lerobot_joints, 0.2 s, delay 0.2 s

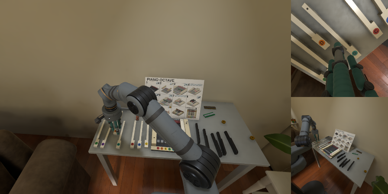R joints -4 -50 55 65 -20 72 36, 493 396 93, -1 0 -100, -4 -100 0, 34. Torso joints 739. Base. Camera 23 176 800, 74 6 -67, 8 -100 0
{"j1.pos": -4.2, "j2.pos": -49.9, "j3.pos": 54.8, "j4.pos": 64.7, "j5.pos": -19.7, "j6.pos": 71.6, "j7.pos": 36.5, "grip.pos": 27, "t1.pos": 738.8, "forward.pos": 0.0, "left.pos": 0.0, "turn_left.pos": 0.0}

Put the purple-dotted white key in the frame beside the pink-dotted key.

{"j1.pos": -18.0, "j2.pos": -38.0, "j3.pos": 63.6, "j4.pos": 50.3, "j5.pos": -21.5, "j6.pos": 78.0, "j7.pos": 35.9, "grip.pos": 27, "t1.pos": 738.8, "forward.pos": 0.0, "left.pos": 0.0, "turn_left.pos": 0.0}
